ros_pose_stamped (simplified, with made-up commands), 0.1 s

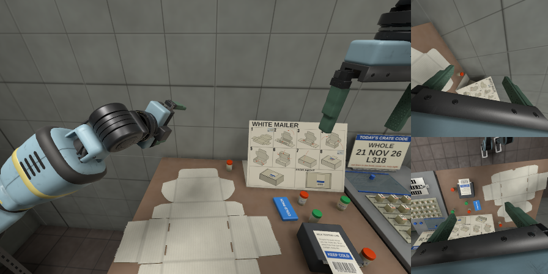R 412 -282 1269, 0 0 -100, 0 100 0, 110. L 641 69 1166, 85 -35 -39, 14 -57 81, 110. Base. Head -4 31. Camera 172 -6 1397, 86 -5 -52, -6 -100 0
right_pose: {position: {x: 0.4119, y: -0.2816, z: 1.2692}, orientation: {x: 0.000, y: -1.000, z: 0.000, w: 0.001}}
right_gripper: {position: 0.1100}
left_pose: {position: {x: 0.6409, y: 0.0689, z: 1.1657}, orientation: {x: 0.786, y: 0.282, z: 0.409, w: 0.369}}
left_gripper: {position: 0.1100}
base: {forward: 0.0000, left: 0.0000, turn_left: 0.000}
head: {pan: -0.062, tilt: 0.541}

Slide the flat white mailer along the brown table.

right_pose: {position: {x: 0.4117, y: -0.2815, z: 1.2701}, orientation: {x: 0.000, y: -1.000, z: 0.000, w: 0.000}}
left_pose: {position: {x: 0.6311, y: 0.0773, z: 1.0945}, orientation: {x: 0.811, y: 0.395, z: 0.275, w: 0.332}}
